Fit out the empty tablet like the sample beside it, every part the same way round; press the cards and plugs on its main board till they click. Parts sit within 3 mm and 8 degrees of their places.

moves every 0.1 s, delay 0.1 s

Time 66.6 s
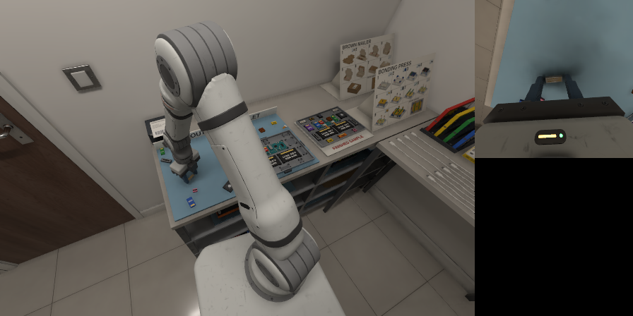C551 R453671360500600500552500585044e487534322 E483552

R500500500500500500484
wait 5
R500500500500500500494
hold
hold
R500487500
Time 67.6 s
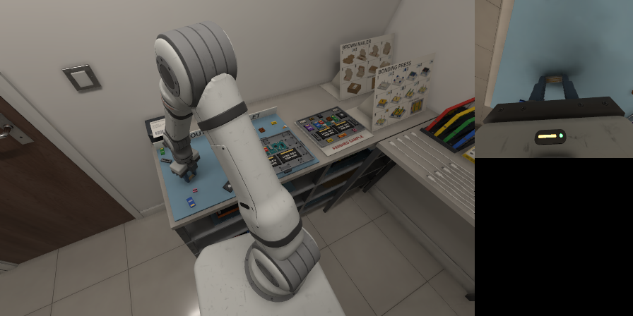C551 R453671360500600500552500585033e487534322 E483552

R501476500
R507474504500502500500
R514483509500504500500
R525492518500507500500
R534497523500510500500
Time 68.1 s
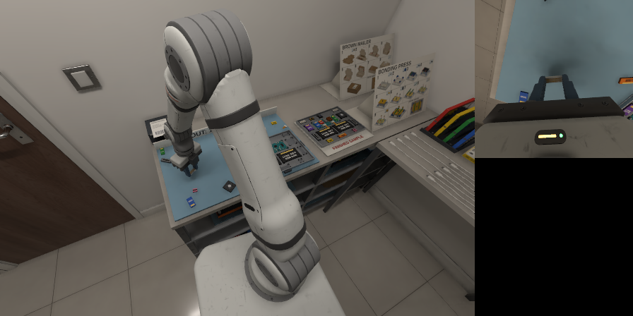C551 R456662362500600500555500583033e492530318 E483552

R542499527500512500500
R544500530500513500500
R546500532500514500500
R546500532500514499500
R547500532500514499500
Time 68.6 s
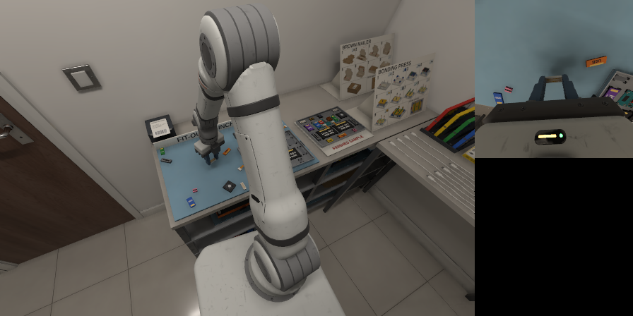C551 R477662377499600499572501569033e502529325 E483552

R546500531501513499500
R546500531501513500500
R545501530500513500500
R542505528500512500500
R536508525500511499500
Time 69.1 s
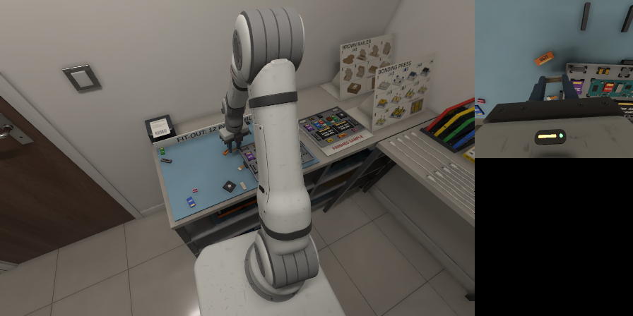C551 R497662391499600499585501553033e513532333 E483552

R526509518500508499500
R517509512501505499500
R508506505
hold
R500499500500500500500
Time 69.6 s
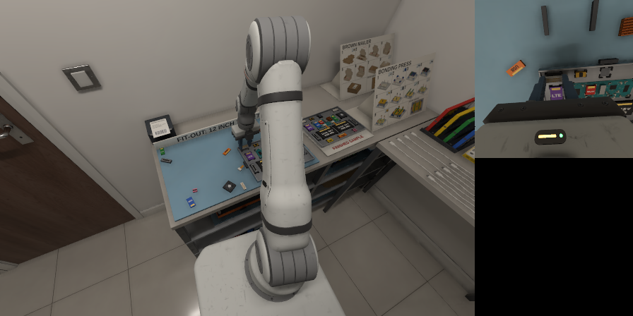C551 R510666399500600500591500542033e519536339 E483552

hold
R500500500
R499502500
R499504500
R500506500
R501507500
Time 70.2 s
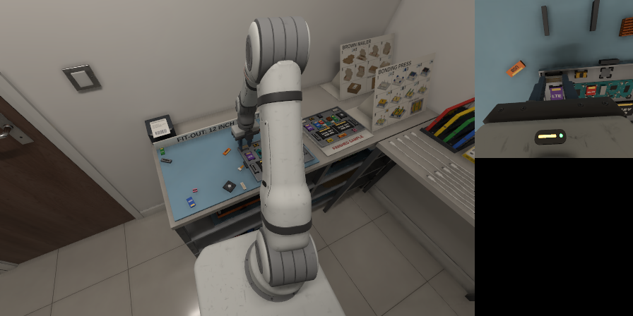C551 R509667399500600500591500542033e519537340 E483552

R500507499
R500506499
R500504500
hold
hold
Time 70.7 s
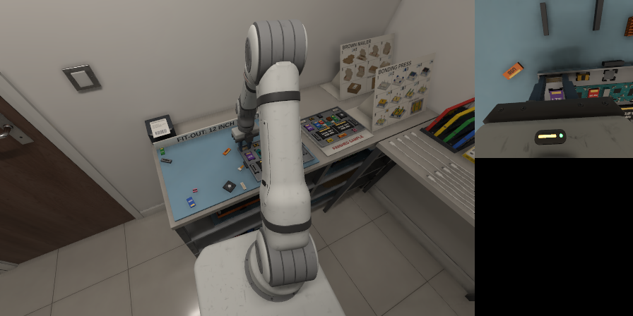C551 R510669399500600500591500542033e518538342 E483552

R500500500500500500510
R501500500500500500503
hold
R500500500
hold
hold
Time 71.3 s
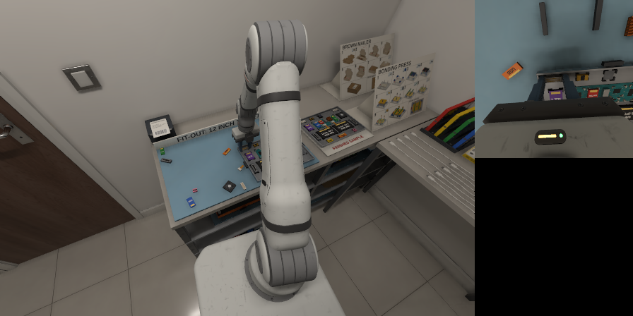C551 R510670399500600500591500542036e519538342 E483552

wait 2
R500490500
R498481500500500500492
R491479499
R482487499
R468494499
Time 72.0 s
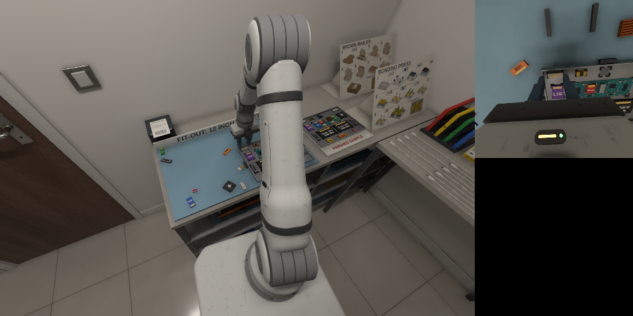C551 R507663399500600500591500542036e518535339 E483552

R457498499500501500500
R448500498
R443500499
R441500498
R441500499500501501500
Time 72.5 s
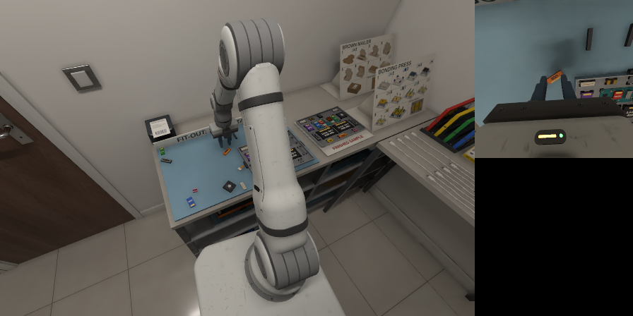C551 R484662399500600500591500541028e508537337 E483552

R442500498
R441500499
R441500498500501500500
R441500498
R442500498
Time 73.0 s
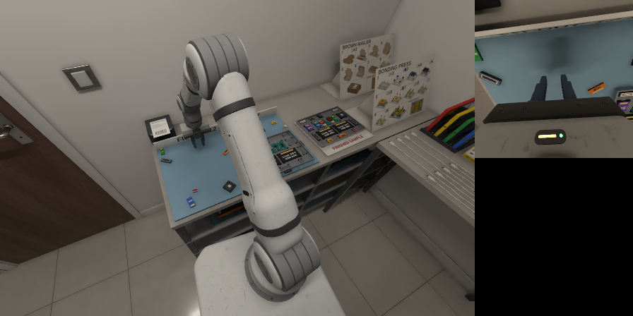C551 R455663397501600500592500540028e493542337 E483552

R441500498500501501500
R441500499
R442502499
R448505499
R455508498
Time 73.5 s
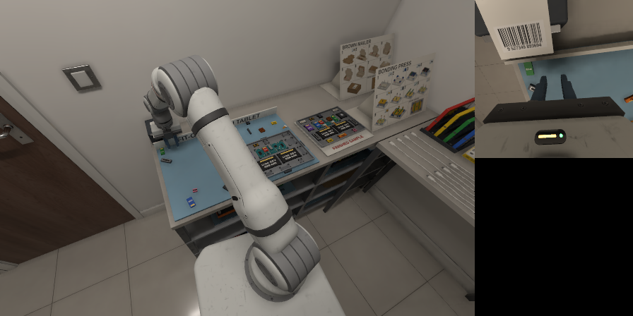C551 R426663396500600500592500539028e478552337 E483552

R467510499
R478510499
R490506500
R497502500
hold
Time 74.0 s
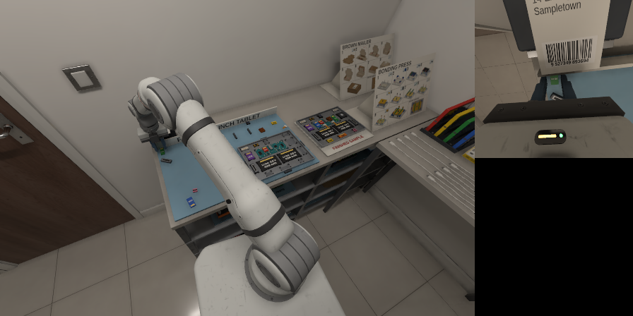C551 R413667396500600500592500539028e469561338 E483552

R500500500500501500500
hold
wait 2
R501506499
R501511499
R501511499
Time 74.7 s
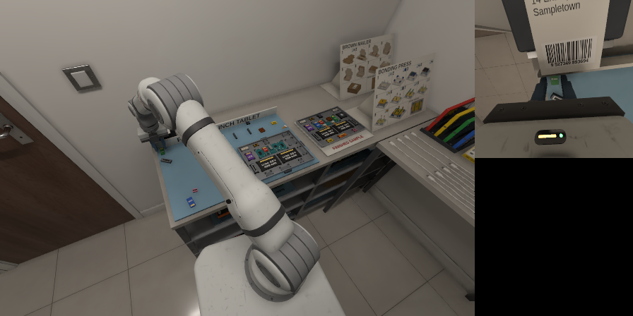C551 R413667396500600500592500538028e469562338 E483552

R500506501
hold
R500501500
hold
R500500499500500500484
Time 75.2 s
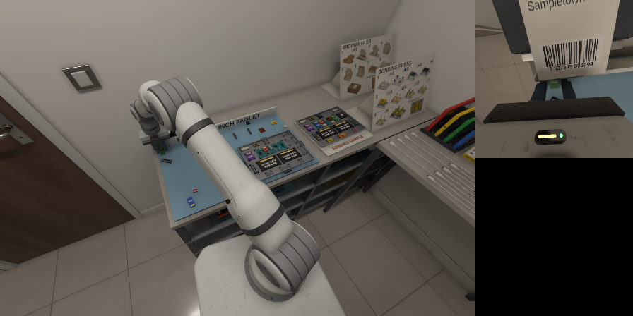C551 R413671396500600500592500538028e468563339 E483552

hold
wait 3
R500499500500500500494
hold
hold
R500500500
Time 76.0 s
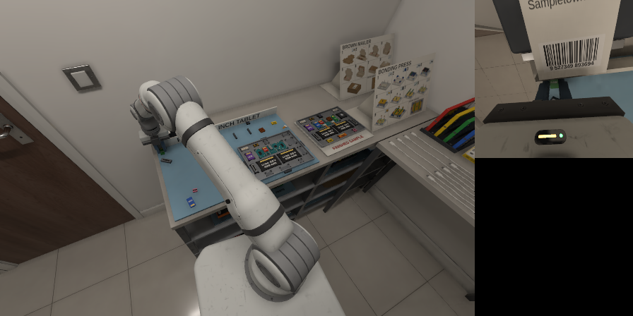C551 R413671396500600500592500538017e468563339 E483552

R500498500
R500488500
R502477500
R509475501
R519481501
R534491502
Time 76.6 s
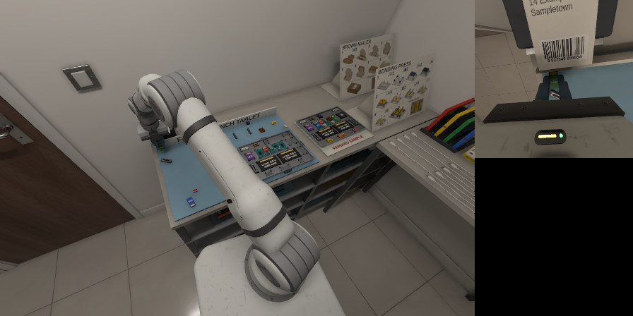C551 R415664396500600500592500538017e470559338 E483552

R547496503500499500500
R557499503
R561499504
R563500503
R564500504
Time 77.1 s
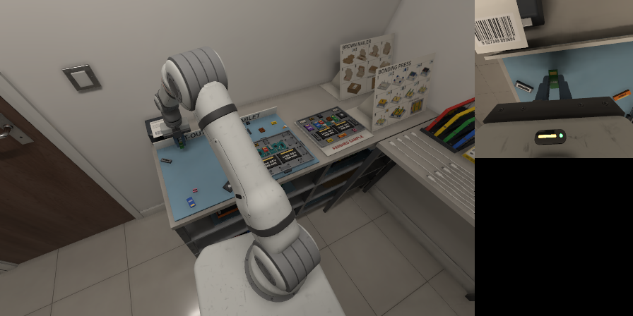C551 R440662398499600500592501539017e483548337 E483552

R564500504500499499500
R563499504
R563499503
R563499503
R563500504500499500500
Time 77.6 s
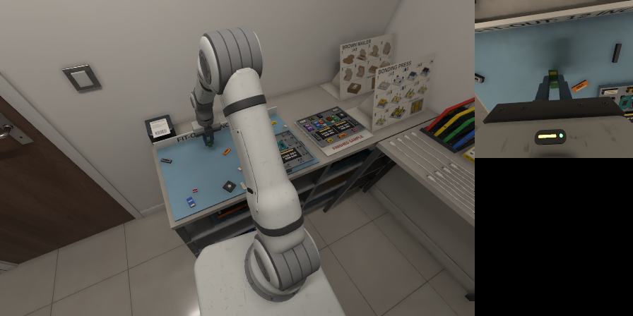C551 R469662400500600500592500540017e499540338 E483552

R563500504
R563500504
R563500504
R563500504
R563499504500499499500
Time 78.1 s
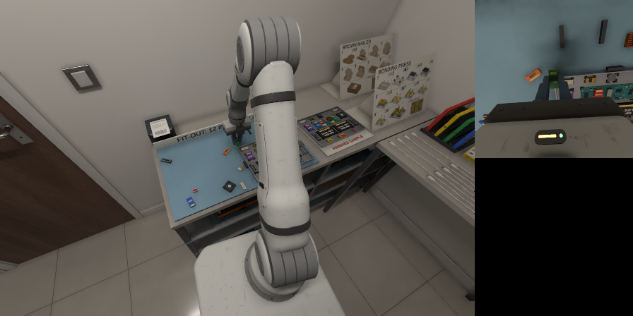C551 R503662402499600500591501541017e515536339 E483552

R563499504
R563500503
R563501504
R562501504
R557504504
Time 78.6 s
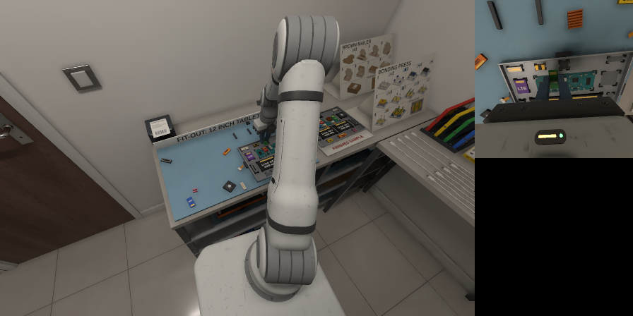C551 R532662404499600500591501541017e530536340 E483552

R549507503500499500500
R536510502
R524509501
R511506500500500499500
hold
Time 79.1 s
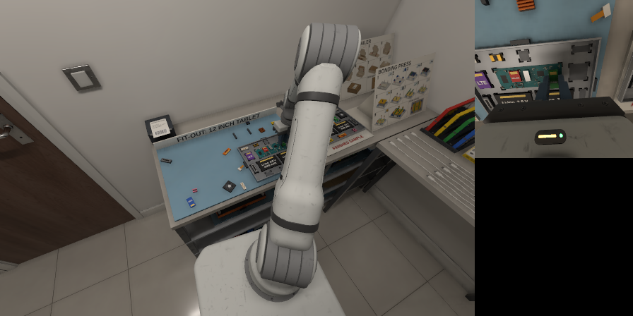C551 R554666406499600500591501542017e542540343 E483552

hold
hold
R500500500
R500502500
R500504500
R500506500
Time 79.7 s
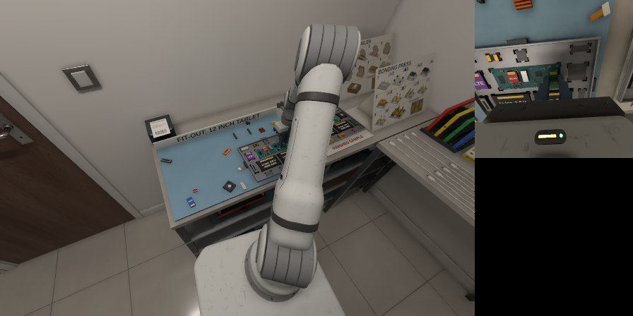C551 R555667406500600500591500542017e542540343 E483552

R500506500
R500505500
R500504500
R500503500
hold
